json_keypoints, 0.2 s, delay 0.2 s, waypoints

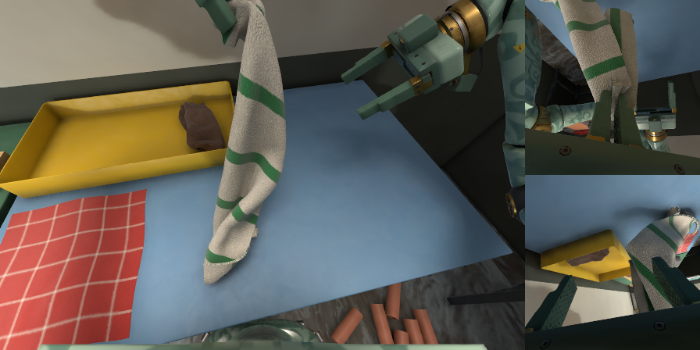R 530 -165 992, -3 75 -66, -100 -4 0, 90. L 471 37 1123, -15 -56 -81, 91 -39 10, 6. Base. Camera 211 0 1203, 57 0 -82, 0 -100 0
{"right": {"points": [533.2, -255.6, 1070.4, 584.5, -162.9, 991.7, 474.7, -167.1, 991.8]}, "left": {"points": [489.5, 104.2, 1220.8, 482.7, 31.9, 1124.4, 459.1, 42.1, 1121.8]}, "base": [0.0, 0.0, 0.000]}

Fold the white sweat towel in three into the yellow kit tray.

{"right": {"points": [533.0, -255.3, 1066.3, 584.3, -159.2, 991.8, 474.5, -163.4, 991.8]}, "left": {"points": [492.4, 90.0, 1234.2, 485.5, 6.6, 1147.3, 463.1, 15.4, 1144.1]}, "base": [0.1, -0.2, 0.000]}
